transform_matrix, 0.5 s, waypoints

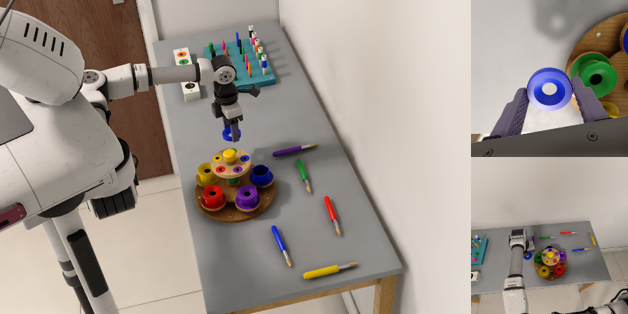R 701 249 108, 1 0 -100, -20 -98 0, 56. Base. Camera -9 -1046 1334, 36 65 -67, 83 -55 -10
matrix: 0.979 -0.202 0.006 0.701 -0.202 -0.979 -0.001 0.249 0.006 -0.001 -1.000 0.108; gripper: 0.056
base: 0.000 0.000 0.000

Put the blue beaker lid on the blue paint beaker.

matrix: 0.942 -0.337 0.004 0.726 -0.337 -0.942 -0.008 0.127 0.006 0.006 -1.000 0.110; gripper: 0.047
